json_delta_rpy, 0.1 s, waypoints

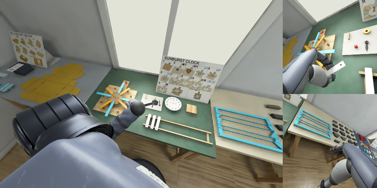R 351 -481 242, 0 0 -100, 100 0 0, 96, tips 15 -12 123, 21 106 124, 4 106 125, -13 107 122, -28 104 102. L 361 300 79, -1 -1 -100, -53 -85 2, 14, tips 15 -33 124, 24 -62 126, 6 -62 125, -10 -42 56, -22 -42 51. Base. Head 39 52. Camera 109 48 704, 48 39 -78, 63 -78 0

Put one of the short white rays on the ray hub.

{"right": {"position": {"x": 0.1, "y": -0.2, "z": -0.6}, "rotation": {"roll": -0.1, "pitch": -0.7, "yaw": 0.6}, "thumb": {"thumb_x": -0.1, "thumb_y": 0.1, "thumb_z": 0.0}, "index": {"index_x": 0.0, "index_y": -0.1, "index_z": 0.0}, "middle": {"middle_x": 0.0, "middle_y": -0.1, "middle_z": 0.0}, "ring": {"ring_x": 0.0, "ring_y": -0.1, "ring_z": 0.0}, "little": {"little_x": 0.0, "little_y": -0.1, "little_z": 0.0}}, "left": {"position": {"x": -15.8, "y": 55.9, "z": -0.1}, "rotation": {"roll": 2.0, "pitch": 0.1, "yaw": 33.1}, "grip": 0.01, "thumb": {"thumb_x": 0.7, "thumb_y": -8.1, "thumb_z": -2.2}, "index": {"index_x": -0.7, "index_y": 4.3, "index_z": -1.2}, "middle": {"middle_x": -0.4, "middle_y": 3.1, "middle_z": -1.1}, "ring": {"ring_x": -0.2, "ring_y": -0.2, "ring_z": -0.2}, "little": {"little_x": 0.6, "little_y": 0.4, "little_z": 0.3}}, "base": {"forward": 0.0, "left": 0.1, "turn_left": 0.0}}
